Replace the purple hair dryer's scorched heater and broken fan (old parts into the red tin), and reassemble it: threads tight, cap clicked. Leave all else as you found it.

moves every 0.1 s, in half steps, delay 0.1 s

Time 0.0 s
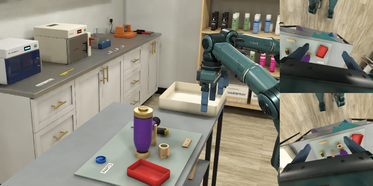C520 R583621599500600499460499409110e653586620 L556615538500600500460500408110e590585475

hold
R500496500 L500496500
R500488500e500488500 L500488500e500488500
R500478500e500476500 L500478500e500474500
R500468500e501464502 L500466500e500464500
R500458500e500460500 L500456500e500460500
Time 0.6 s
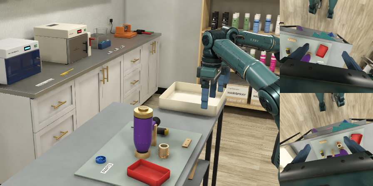C520 R583617599500600499460499409110e653583620 L556611538500600500460500408110e590582475

R500448500e498458496 L500448500e500458504
R500450500e498458496 L500452500e500460504
R500456500e500460500 L500458500e500460500
R500460500e500460500 L500460500e500460500
R500464500e501460502 L500462500e499460498
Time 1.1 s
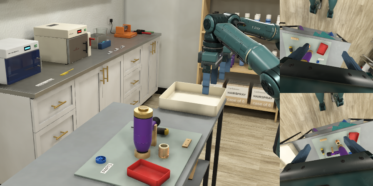C520 R583604599500600499460499409110e653572620 L556598538500600500460500408110e590571476

R500462500e501460502 L500462500e499460498
R500460500e500460500 L500460500e500460500
R500460500e500460500 L500462500e500460500
R500460500e500460500 L500462500e500460500
R500460500e500460500 L500460500e500460500
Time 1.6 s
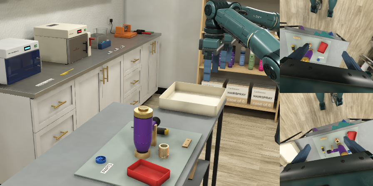C520 R583593599500600499460499409110e653561620 L556588538500600500460500408110e590560476

R500462500e500460500 L500460500e500460500
R500460500e500460500 L500460500e500460500
R500460500e500460500 L500460500e500460500
R500462500e500460500 L500462500e500460500
R500462500e500460500 L500462500e500460500
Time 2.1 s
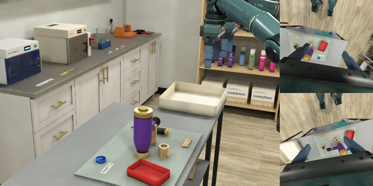C520 R583582599500600499460499409110e653550620 L556576538500600500460500408110e590549476

R500464500e501460502 L500462500e499460498
R500470500e502460504 L500470500e500460496
R500480500e502472504 L500482500e500470496
L500492500
hold
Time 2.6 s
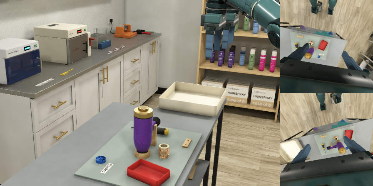C520 R583574599500600499459499409110e653540620 L556569538500600500460500408110e590538475

hold
hold
hold
B503498501
B511493505
B523486509
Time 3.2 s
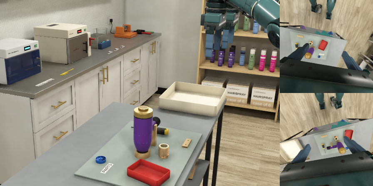C520 R583574600500600499460499408110e652540621 L556569538500600500461500408110e589538475

B535479513
B544474517
B550471520
B551470520
B549471519
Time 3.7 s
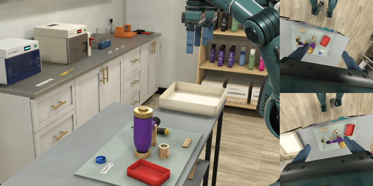C520 R563574616500600499465499406110e634540639 L540569553500600500466500406110e579538490

B545474517
B537478515
B527484511
B515491506
hold
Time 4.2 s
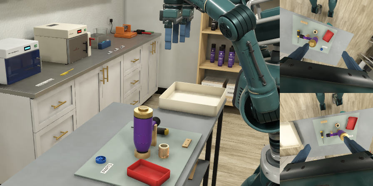C520 R544575630500600499471499404110e612540658 L524569566500600500472500404110e566538506

hold
hold
hold
hold
hold
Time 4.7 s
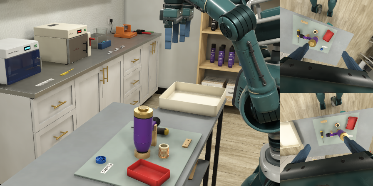C520 R544574629500600499471499404110e611540659 L524569565500600500472500404110e565538507

hold
L496522502505492493500e482512487
R497502499500502500497 L489548506510482485500e461528474
R484518493500514500500e487506501 L482576508516470475500e441546459
R470534482500530500492e471512502 L478596510522462470500
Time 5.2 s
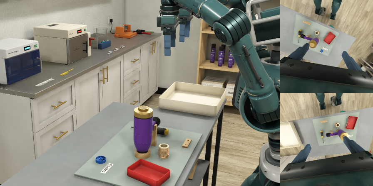C520 R544575629499600499469499405107e611540659 L523576566507600506481507402110e561541504

R453554473500548500500e453518498 L474606512525458466500e444560451
R442572466500564500492e444518485 L473608513524456464500e442572448
R432582460500572500500e436522476 L471610514525456463500e450574450
R429584457500576500492e435522465 L471608514526456465500e459572454
R429586457501578502500e432530464 L472606515526456465500e461584453
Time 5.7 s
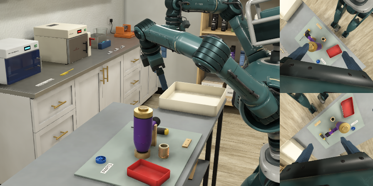C520 R529593621500600499424500435087e598544656 L516605570531588536527528408110e546559491

R430586459501578502492e432534460 L469606515524456464500
R430586459500578500500e430544459 L467608514524456464500
R430586459501578502493e430552459 L467606514526456465500
R430590459499574503500e432562460 L467606514526456465500
R436590462499568503500e438564458 L466604512525456466500
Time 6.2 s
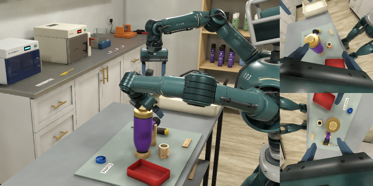C520 R510617609500600500400500503068e578555644 L508635574535564569572529437110e537581481

R453590473501552502500e450562475 L466604517526454465500
R471582484501532502500 L469604522525454463500
R484558493498516501500 L475602530525454463500
R495534498498506501497 L482596537526456465500
R500516500 L491574546520466473500
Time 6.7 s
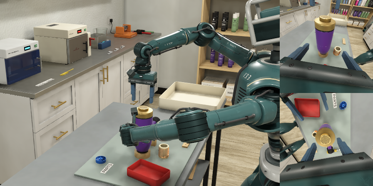C520 R500637603500600500407500537068e566570638 L500664580516535592597509479110e534606478

R500508500 L498548554510480485500
L501524547506490494500
L501510531
L501504515
L502500508
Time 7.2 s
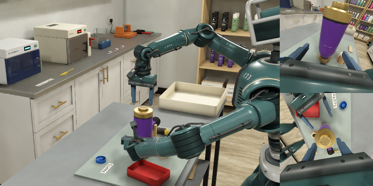C520 R500639603500600500407500537065e566571638 L499674590506526596600500493110e532622483

L500500504
hold
hold
hold
R505520502500500500492 L504506520
R510538501 L509512541e486508533
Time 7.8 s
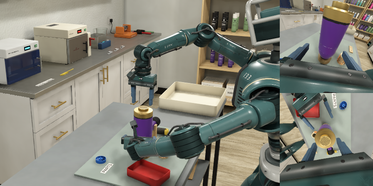C520 R500639603500600500407500537065e566571638 L499674591506526596600500493110e532622484

R507536501 L510514556
R502522499 L508514557
R500510500 L511514553
L509512545
R500500500 L506510531
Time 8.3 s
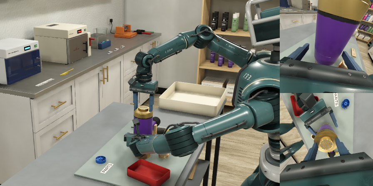C520 R501646603500600500407500537057e565573640 L502677605507526596600500493110e529626494

L502504517
hold
hold
R500500500500500500460 L500502500500500500460
R500500500500500500460 L500500500500500500460
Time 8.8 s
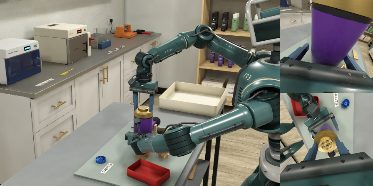C520 R501646603500600500407500537057e565573640 L503679609506526596600500493110e528628497

R500500500500500500460 L500500500500500500460
R500500500500500500460 L500500500500500500460
R500500500500500500490 L500500500500500500460
R500500500500500500490 L500500500500500500460
R500500500500500500490 L498500501500500500490
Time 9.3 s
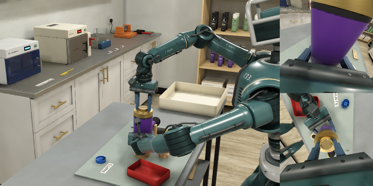C520 R501646603500600500407500537042e565573640 L503679609507526596600500493078e528628497

L498500501500500500490
L498500501500500500490
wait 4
L498504501
L498508501
R500496500
R500492500
R500488500
R500482500
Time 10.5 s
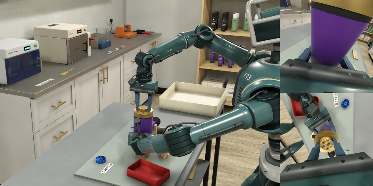C520 R501646603500600500407500537042e565573640 L503679609507525596600500493077e528628497

R500478500
R500472500 L497510499
R500482500
R498486501
R498486501
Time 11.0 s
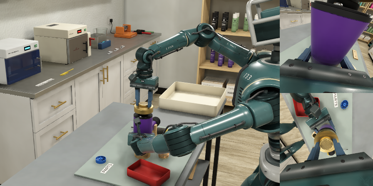C520 R502641603500600500407500537042e566571640 L503679609507525596600500493077e528628498

R498486501
R498488501
R498490501
hold
R498498501
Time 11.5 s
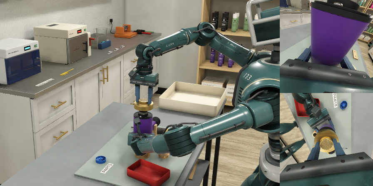C520 R502638603500600500407500537042e567570639 L503679609507525596600500493077e528628498

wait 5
R497502499
hold
hold
hold
L500504500
L500500500498500501532
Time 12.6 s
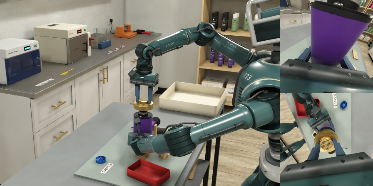C520 R502638603500600500407500537042e567570639 L503679609507525596600500493077e528628498

hold
hold
hold
hold
hold
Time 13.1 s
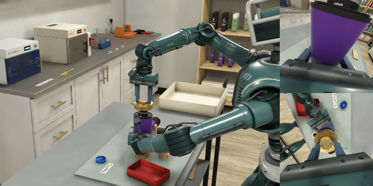C520 R501638603500600500407500537042e567570639 L503679609507526596600500493082e528628497

L500500500
hold
hold
hold
R501498502
R506488503
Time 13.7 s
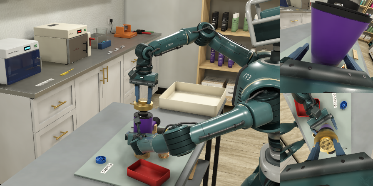C520 R501638603500600500407500537042e567570639 L503679609507526596600500493109e528628497

R515478506 L500498496
R542488518 L499492473
R572506531e542456552 L496486447
R595520539e555454563 L494476419
R604530543e557462567 L494462401
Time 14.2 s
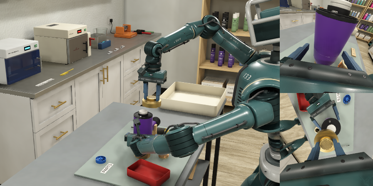C520 R513636608499600500407499537042e573563647 L502677601507526596600500493109e529626492

R598550542501500497500e544490572 L496438409
R586572537e525516566 L496414431
R559596525e498544554 L501398452498504505500
R533610514e475564537 L504390461496512514486
R512618505e460582527 L510390465492524532500
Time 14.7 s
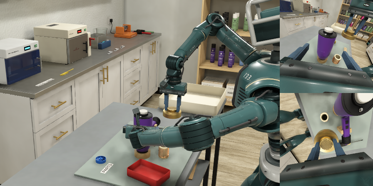C520 R535655618500600500407500537042e582563664 L501655581507527596600504491109e536611474

R503620501e459588516 L517394464488536550474
R500620500e463592511 L522408465486542562500
R500614500e467594507 L523424467485546568479
R497594499e480582509 L522436470483548569500
R499570498e489562504 L519444472483548569482
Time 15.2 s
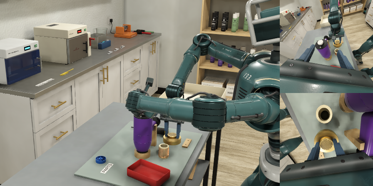C520 R536688618501600500407501537042e571588669 L506630571521547586576548455069e542593468

R500542500 L519446472485548568500e514456501
R500520500 L517448473485544563490
L514458479488534550500
R500504500 L508472486491524534500
L501486493496514518500
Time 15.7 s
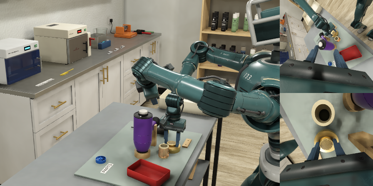C520 R536696618500600501407500537042e569596668 L510616565519569570518567428050e546582467

hold
hold
hold
hold
R500502500500500500515
hold
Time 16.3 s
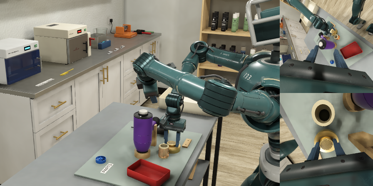C520 R536696618500600501407500537042e569596668 L510615564518571568512567427050e547581467

hold
R503500501
R503496501
R500474500
R498444501
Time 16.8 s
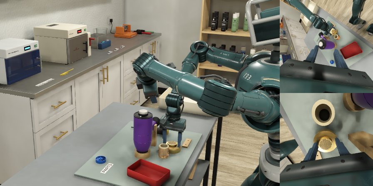C520 R536695618500600501407500537057e569596669 L510615564518571568512567427050e547581467

R498412505500504500500
R497394511500510500500
R485400531500530500500
R473420554500554500496
R463452573500572500500
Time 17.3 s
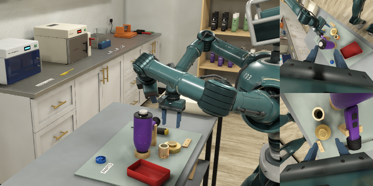C520 R533670623500600500415500552056e576584674 L510615564518571568512567427050e547581467

R458478582499582498500e523492521
R457492588499586498500e518496515
R455498589500588500496e513506516
R455506589501588502500e509526520
R457514588501586502500e501532515
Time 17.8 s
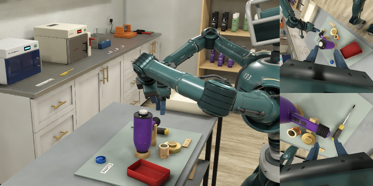C520 R521666646500600499478501598049e582582680 L510615564518571568512567427050e547581467

R459536579502578499500
R466560567502566499500e485550501
R477582542501542502500e486560503 L500500500
R489590522501520502500e486558499
R496568505
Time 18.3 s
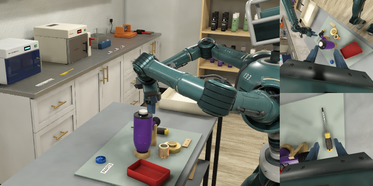C520 R513681664501600500536500593049e580595682 L510615564518571568512567427050e547581467

R499538498
R499518498
R500510500500500500500
hold
R500502500
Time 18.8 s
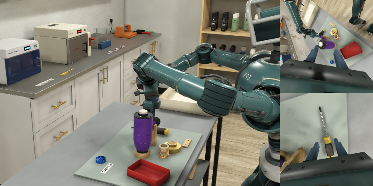C520 R513689664501600500537500593049e578601681 L510615564518571568512567427050e547581467

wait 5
R502498499
hold
hold
hold
R503518501500502500494
R506534503500504500488
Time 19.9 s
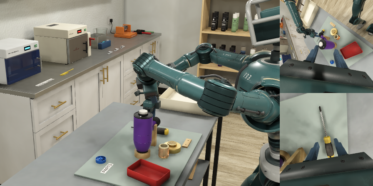C520 R513689664500600500537500593049e578601681 L510615564518571568512567427050e547581467

R505540502
R503536501500500500496
R500526500
R500514500
R500506500
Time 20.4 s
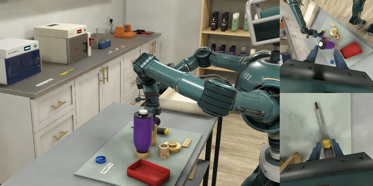C520 R514698664501600500539500592035e577606680 L510615564518571568512567427050e547581467

hold
R500500500
R500500500500500500464
hold
hold
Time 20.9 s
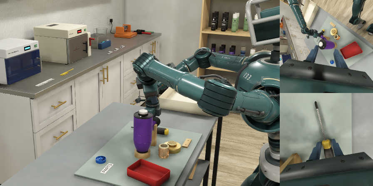C520 R514699664501600500539500592032e577606680 L510615564518571568512567427050e547581467

hold
hold
hold
R500478500
R500458500
R500450500
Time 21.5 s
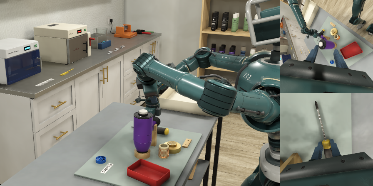C520 R514697664501600500539500592026e578605680 L510615564518571568512567427050e547581467

R500456500
R500470500
R500484500
hold
hold
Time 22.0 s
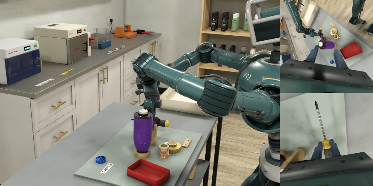C520 R514687664500600500539500592026e579600682 L510615564518571568512567427050e547581467

hold
R499470498498502501500
R502438495497506499500
R505410477491520491500e508454498
R507396455481538486500 L502498504
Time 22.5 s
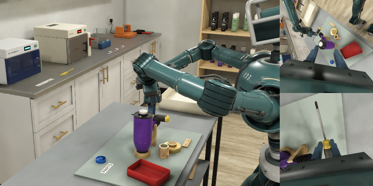C520 R514678663501600498542501591026e581597683 L510615564518571568512567427050e547581467

R509392433472556479500 L501492522
R511394421466568475500 L503482546
R508396416465572474500 L504472573
R508394416464572472500 L504464594e472456570
R506394415462572473500 L504462603
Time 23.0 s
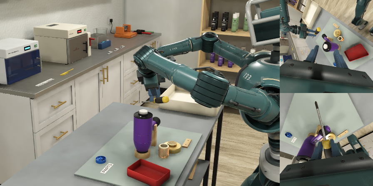C520 R516649643511593466586508550026e582587681 L511610576518571568512567427050e543578474

R505396417463572475500 L506460602
R503404423467566477500e528468510 L506466590
R501418436472556479500 L505472572
R501444456480540484500 L503482546
R500468475488524491500 L500490525
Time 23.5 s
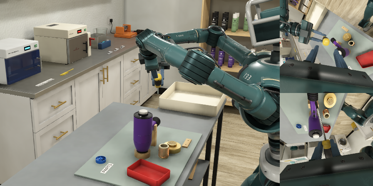C520 R517624623500577436599494492026e588579683 L512601600518571568512567427050e537569495

R499484489494512497500 L500496512
R499492494497504499500 L500498504
hold
L500500500
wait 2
L505518513500498500500e500494509
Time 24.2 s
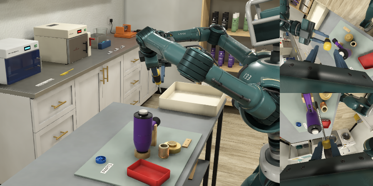C520 R517620621496574432598490484026e590578684 L512601603518571568512567427050e536568498

L511536528499496498496
L513548541
L513552548500500500495
L511548544
L511538537
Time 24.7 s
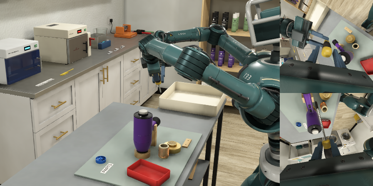C520 R517620621496574433598490484026e590578684 L515610611518571568514567427044e534569504

L508524523
L504512511
L500504504
hold
hold
